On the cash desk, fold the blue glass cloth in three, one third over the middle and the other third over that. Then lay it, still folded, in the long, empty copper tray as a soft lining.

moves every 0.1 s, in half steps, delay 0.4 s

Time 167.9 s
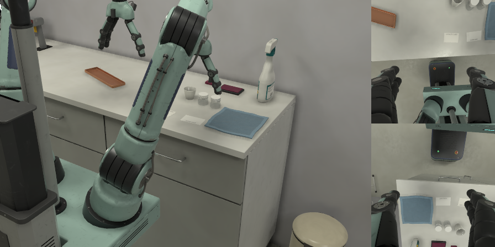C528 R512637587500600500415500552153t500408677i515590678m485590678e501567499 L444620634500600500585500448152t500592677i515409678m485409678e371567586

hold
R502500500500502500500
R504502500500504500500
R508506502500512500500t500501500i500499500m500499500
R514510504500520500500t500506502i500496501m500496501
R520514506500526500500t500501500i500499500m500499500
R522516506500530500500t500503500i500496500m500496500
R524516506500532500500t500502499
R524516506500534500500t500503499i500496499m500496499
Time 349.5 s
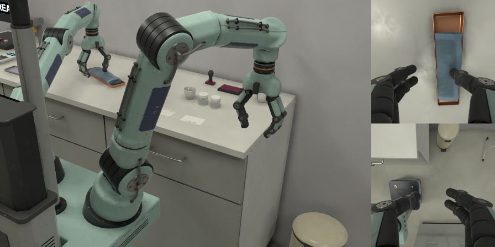C528 R558646527500600500583500444058t500459677i515539678m485539678e490565470 L397678725501600501577499564076t500550677i515451678m485451678e382616637

L470456468
L480472480500500498500
L492488492
hold
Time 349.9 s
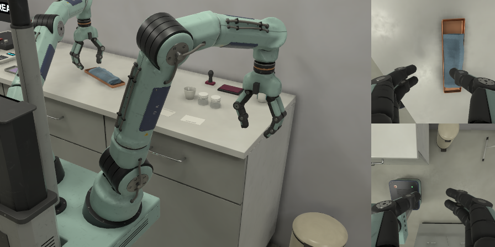C528 R558646526500600500583500444058t500459677i515539678m485539678e491565470 L391664718503600503577496564076t500550677i515451678m485451678e376600628

L500500500
hold
hold
hold
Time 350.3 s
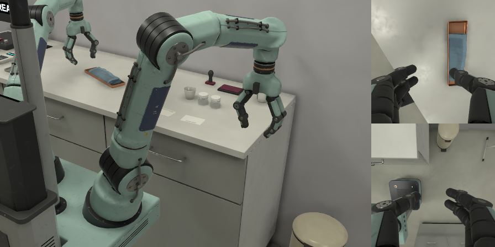C528 R558646527500600500583500444058t500459677i515539678m485539678e490565470 L386657713505600504577494564076t500550677i515451678m485451678e371592622

hold
hold
hold
hold
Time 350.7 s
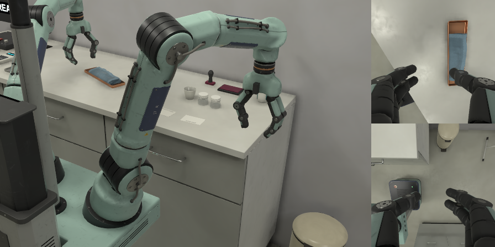C528 R558646527500600500583500444058t500459677i515539678m485539678e490565470 L386657713504600504577494564076t500550677i515451678m485451678e371592623

hold
hold
hold
hold
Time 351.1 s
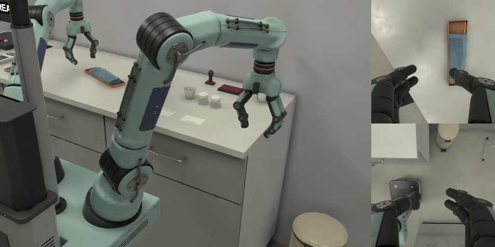C528 R558646527500600500583500444058t500459677i515539678m485539678e490565470 L386657713504600504577494564076t500550677i515451678m485451678e371592623

done
